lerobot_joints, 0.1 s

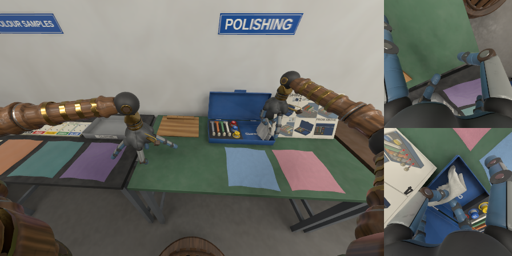R joints 54 90 -85 76 88 -95 -68, 780 -461 968, 0 0 -100, 0 100 0, 0, tips 0 -10 177, 115 0 177, 0 9 175, -115 0 177. L joints 63 96 -86 133 96 -89 85, 503 245 979, 0 0 -100, -97 -25 0, 70, tips 0 45 179, 146 0 158, 0 -44 179, -146 0 158. Torso joints 242. Base. Camera 121 3 1494, 75 3 -66, 4 -100 0
{"right_j1.pos": 53.8, "right_j2.pos": 89.7, "right_j3.pos": -84.9, "right_j4.pos": 76.2, "right_j5.pos": 88.4, "right_j6.pos": -94.6, "right_j7.pos": -67.6, "right_grip.pos": 0, "right_thumb_x.pos": 0.0, "right_thumb_y.pos": -10.2, "right_thumb_z.pos": 176.7, "right_index_x.pos": 115.5, "right_index_y.pos": 0.0, "right_index_z.pos": 176.9, "right_middle_x.pos": -0.1, "right_middle_y.pos": 9.5, "right_middle_z.pos": 175.2, "right_ring_x.pos": -114.8, "right_ring_y.pos": 0.0, "right_ring_z.pos": 177.3, "left_j1.pos": 63.2, "left_j2.pos": 95.6, "left_j3.pos": -86.1, "left_j4.pos": 133.2, "left_j5.pos": 96.4, "left_j6.pos": -88.8, "left_j7.pos": 84.9, "left_grip.pos": 36, "left_thumb_x.pos": 0.0, "left_thumb_y.pos": 44.8, "left_thumb_z.pos": 178.9, "left_index_x.pos": 145.8, "left_index_y.pos": 0.3, "left_index_z.pos": 157.8, "left_middle_x.pos": -0.3, "left_middle_y.pos": -44.4, "left_middle_z.pos": 178.8, "left_ring_x.pos": -145.7, "left_ring_y.pos": -0.2, "left_ring_z.pos": 157.6, "t1.pos": 241.8, "forward.pos": 0.0, "left.pos": 0.0, "turn_left.pos": 0.0}

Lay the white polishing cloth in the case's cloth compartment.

{"right_j1.pos": 54.1, "right_j2.pos": 89.0, "right_j3.pos": -85.6, "right_j4.pos": 77.4, "right_j5.pos": 87.7, "right_j6.pos": -93.1, "right_j7.pos": -66.7, "right_grip.pos": 0, "right_thumb_x.pos": 0.0, "right_thumb_y.pos": 4.8, "right_thumb_z.pos": 167.3, "right_index_x.pos": 115.3, "right_index_y.pos": 0.0, "right_index_z.pos": 176.9, "right_middle_x.pos": -0.2, "right_middle_y.pos": -11.5, "right_middle_z.pos": 160.7, "right_ring_x.pos": -114.9, "right_ring_y.pos": 0.0, "right_ring_z.pos": 177.2, "left_j1.pos": 63.2, "left_j2.pos": 95.7, "left_j3.pos": -86.0, "left_j4.pos": 133.2, "left_j5.pos": 96.4, "left_j6.pos": -88.8, "left_j7.pos": 84.9, "left_grip.pos": 36, "left_thumb_x.pos": 0.0, "left_thumb_y.pos": 44.3, "left_thumb_z.pos": 178.9, "left_index_x.pos": 145.3, "left_index_y.pos": 0.3, "left_index_z.pos": 158.0, "left_middle_x.pos": -0.3, "left_middle_y.pos": -44.6, "left_middle_z.pos": 178.8, "left_ring_x.pos": -146.3, "left_ring_y.pos": -0.2, "left_ring_z.pos": 157.0, "t1.pos": 240.9, "forward.pos": 0.0, "left.pos": -0.1, "turn_left.pos": 0.0}
